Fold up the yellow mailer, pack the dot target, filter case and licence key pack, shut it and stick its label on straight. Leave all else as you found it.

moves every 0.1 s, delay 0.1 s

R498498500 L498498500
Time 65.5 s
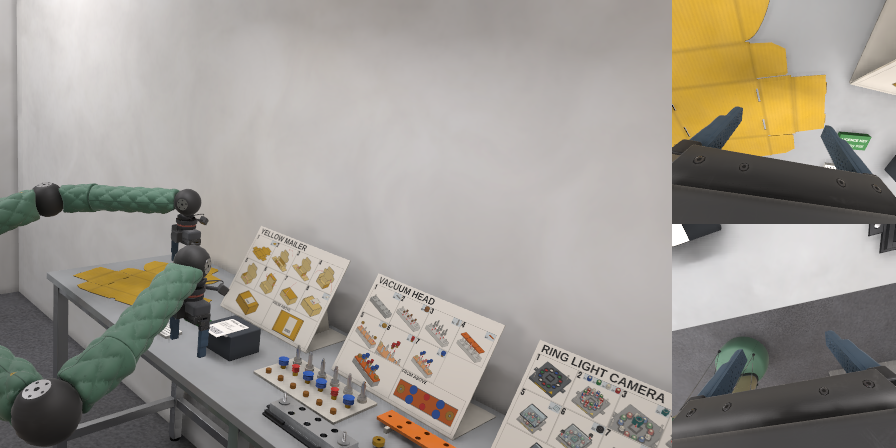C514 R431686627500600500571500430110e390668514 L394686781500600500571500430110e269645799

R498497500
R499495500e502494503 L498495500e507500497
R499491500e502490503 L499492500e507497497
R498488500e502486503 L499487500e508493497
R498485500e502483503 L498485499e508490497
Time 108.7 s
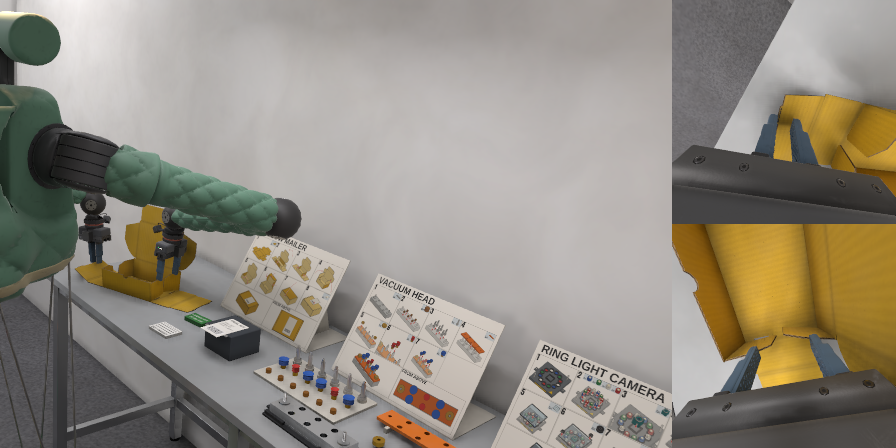C514 R380698781491599505543499590069e476615695 L306706822509600497590491458019e193592796

L525479487508500495500e508495505
L530484486508499495500
L532491485508499495500
L527496485507499495539
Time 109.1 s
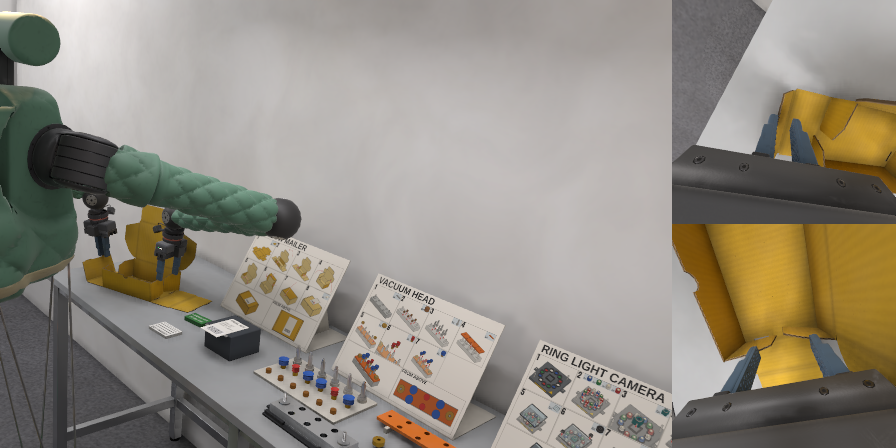C514 R380698781490599505543499590069e476615695 L316697818514599509590491458018e194589797

L505493488504500494500
L479488492499500492500
L461493502495500487500e453496470
L460507510492500483500e456500469
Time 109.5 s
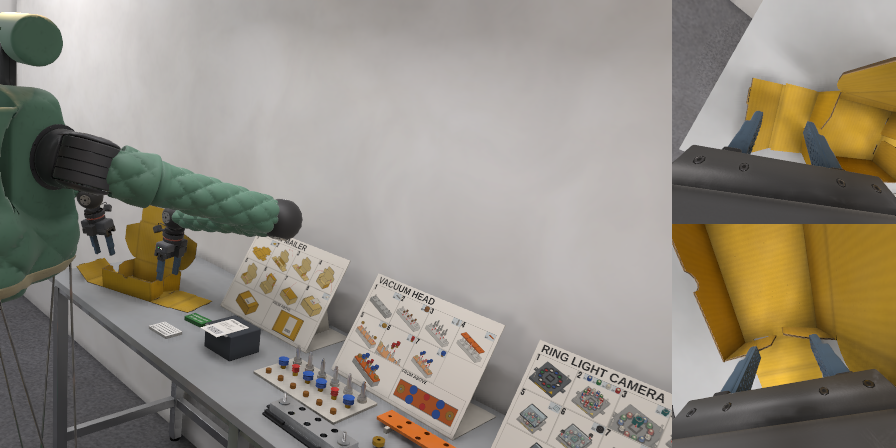C514 R380698781490599506543499590069e476615695 L315694814524596512589483458058e189590794

L474527510492500482500e474511479
L492538504494500485486e494518493
L511528495497500493500
L523508490501500502471
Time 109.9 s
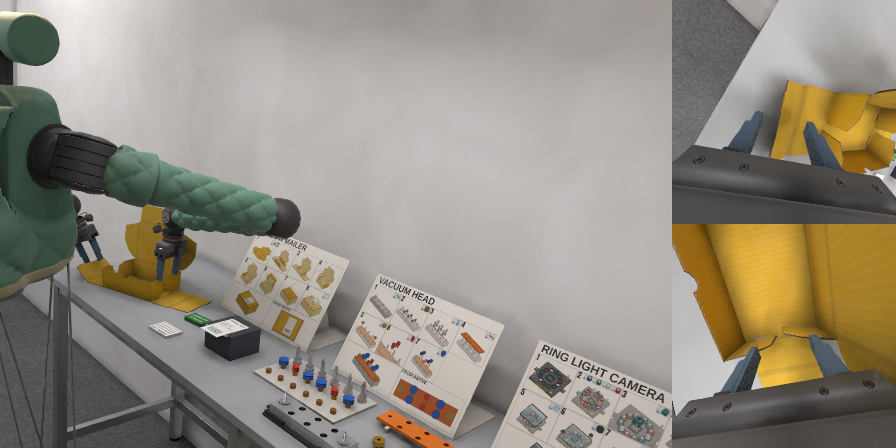C514 R380698781491599505543500590069e476615695 L306706818545590502583460461050e176593785

L523499489505500511500
L517500491508500518485
L511502494509500522500e541501527
L508502496510500523486e545499528
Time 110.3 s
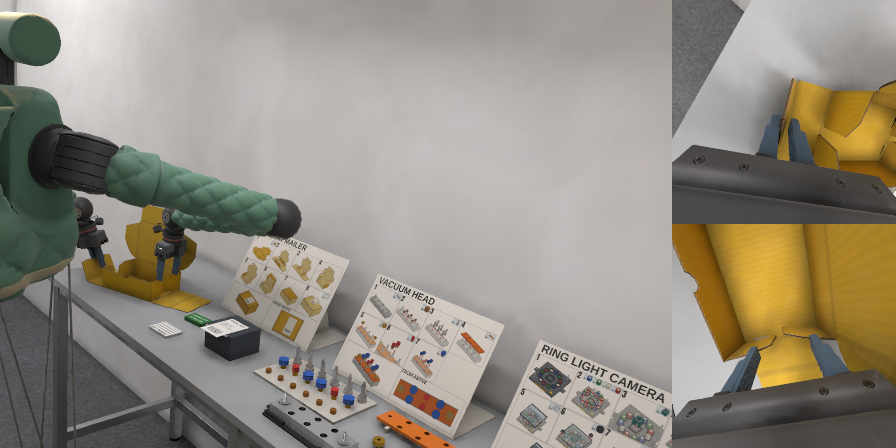C514 R380698781490599505543499590069e476615695 L314707814529595509588477458014e185596791

L504500498507500515500
hold
hold
hold
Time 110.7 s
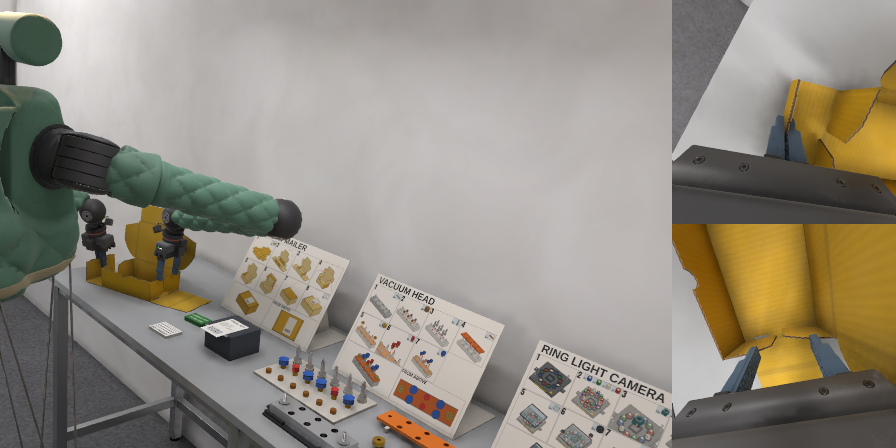C514 R380698781490599505543499590069e476615695 L315708813513598517590496457002e196595797

hold
L504494498502500504500
L509489496503500507500
L513484495505500510500
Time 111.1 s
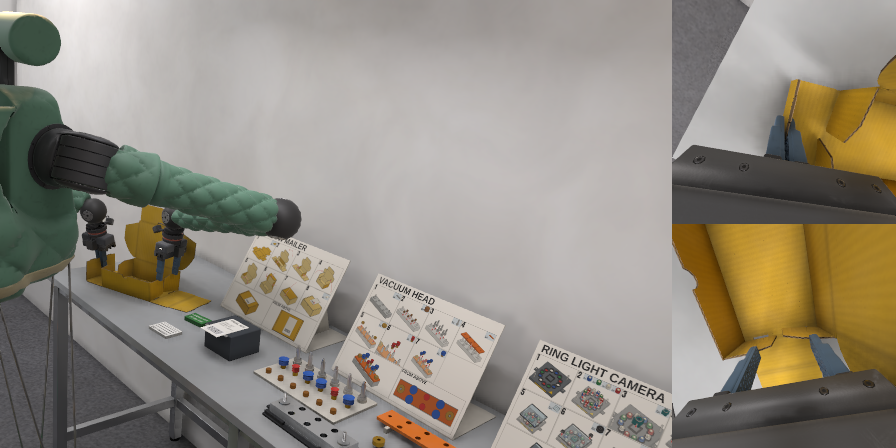C514 R380698781491599505543499590069e476615695 L315707813509598519590500457002e197595798

L514481493505500511500
L516478492505500510500e534491516
L518476491503500507500
L522477489501500503500
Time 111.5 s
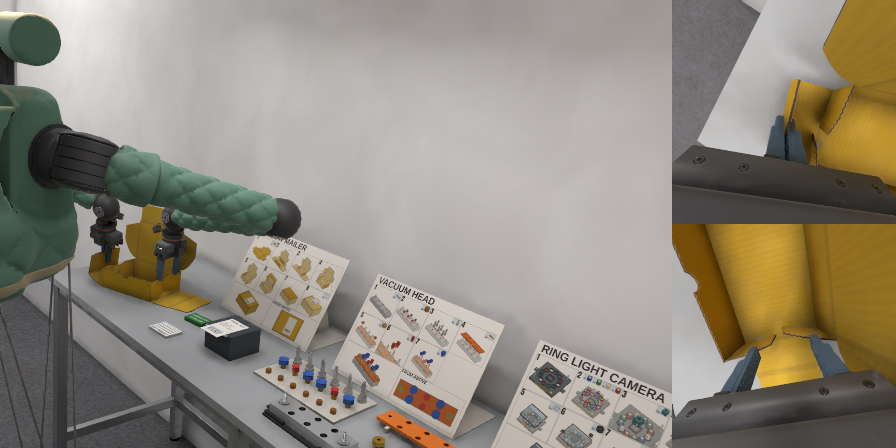C514 R380698781491599505543499590069e476615695 L320699811493596527589518457002e209591804

L525479488
L526484487499500497500
L525490488498500495516e516501505
L517495492
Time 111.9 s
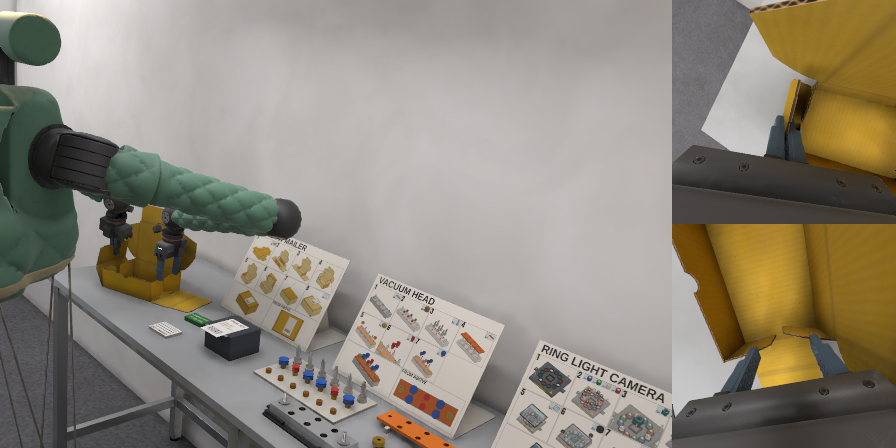C514 R380698781491599505543499590069e476615695 L328690807491596527588520457002e218588807

L508500496
hold
L499495499499500498500
L493479502497500492500
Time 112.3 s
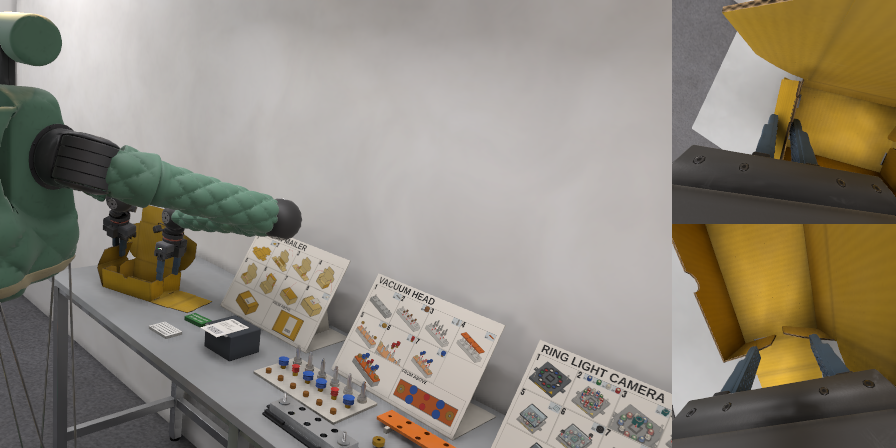C514 R380698781490599506543499590069e476615695 L332690806494596526589517457018e220588808

L485465506494500486500
L472469512491500482500e432492471
L463485517489500480500e428497464
L457500522489500479500e432502460
